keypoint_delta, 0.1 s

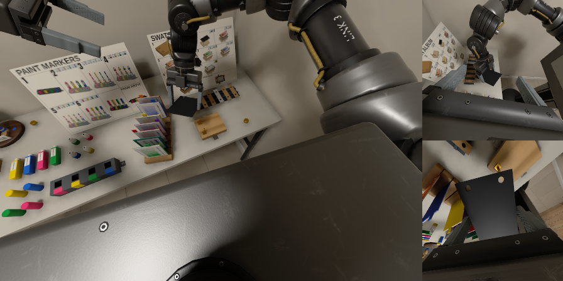R -100 433 364, -10 91 -40, 98 1 -22, 99. L -242 169 331, 82 54 21, 25 0 -97, 110. Base. Head -18 65. Camera 1428, 0 90 43, 100 0 0

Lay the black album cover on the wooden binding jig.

R503512498533506476528505547 L508493512478520478500521483 B500500500
